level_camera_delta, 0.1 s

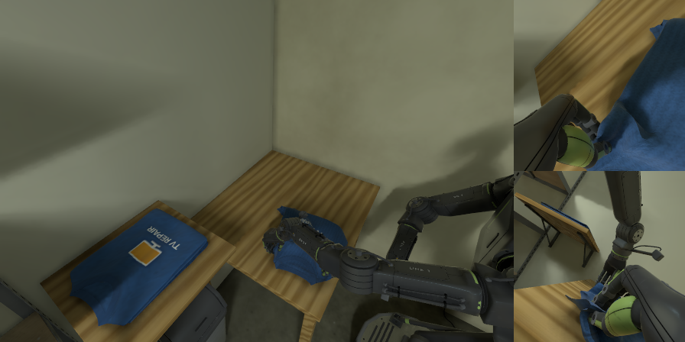R 245 894 517, -74 67 9, -64 -74 23, 1, tips 14 37 125, 21 52 126, 4 54 126, -12 47 122, -28 49 109. L 64 904 646, 12 99 -8, 73 -14 -66, 1, tips 16 -35 125, 21 -52 126, 4 -51 125, -13 -47 122, -28 -49 110. Base. Camera 1745, -1 60 80, 100 2 0

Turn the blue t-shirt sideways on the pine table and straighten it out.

R500500500500500500499t504535483i498480491m501490495r500501500l500500500 L498500501501500501499t499500498i500492500m500490500r499482501l498484501 B500500500
